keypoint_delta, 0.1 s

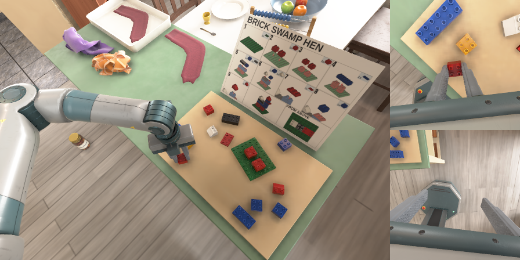R 152 404 -211, 0 100 0, 57 0 -82, 128. L -148 681 279, 0 100 0, 98 0 21, 31. Camera 1532, -13 86 49, 99 15 0

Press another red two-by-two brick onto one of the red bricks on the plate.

R500500500500500500500500500 L501487499470501494530501506
